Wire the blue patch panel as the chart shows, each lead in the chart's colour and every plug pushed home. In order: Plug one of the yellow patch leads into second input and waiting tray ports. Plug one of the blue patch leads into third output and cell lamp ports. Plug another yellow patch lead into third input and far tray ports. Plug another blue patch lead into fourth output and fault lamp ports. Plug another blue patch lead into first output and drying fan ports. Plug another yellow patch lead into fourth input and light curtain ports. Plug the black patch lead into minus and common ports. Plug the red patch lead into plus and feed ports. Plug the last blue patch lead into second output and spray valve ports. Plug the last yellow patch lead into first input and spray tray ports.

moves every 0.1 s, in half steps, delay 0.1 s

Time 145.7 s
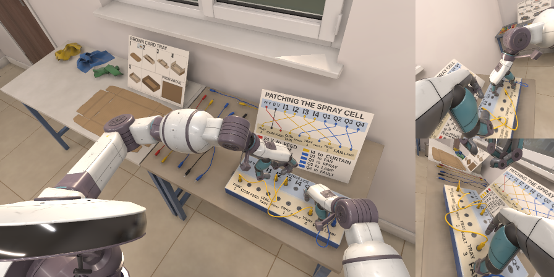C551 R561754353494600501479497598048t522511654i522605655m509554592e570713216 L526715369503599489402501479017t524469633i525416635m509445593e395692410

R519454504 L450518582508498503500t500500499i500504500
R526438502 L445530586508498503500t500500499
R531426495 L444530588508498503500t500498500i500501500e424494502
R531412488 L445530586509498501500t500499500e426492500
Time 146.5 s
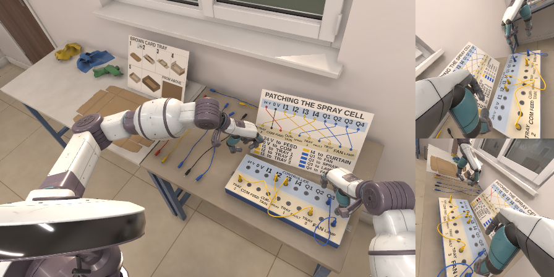C551 R571722350494600502479497598049t521511654i522606655m509554593e577699216 L502726408500600501403500477012t524465633i526421636m508445593e363689411

R510464493 L444532588509498501500e444494492
R505484496 L445532586508498503500
L445532586509498504500
L446532584510498503500
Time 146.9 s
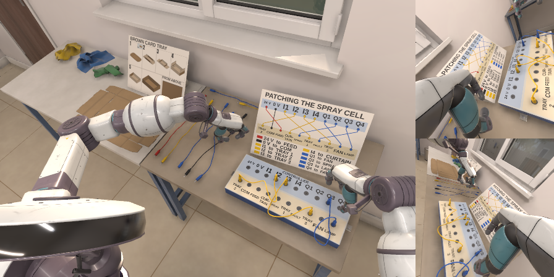C551 R572717349494600501479497598049t521511654i522606655m509554593e578697216 L490733428498600508403500476010t524464633i526420635m508445593e352688409

L447534583509498501500
L449540577507500500500e465498490
L453546572506500502500e471498492
L458554564
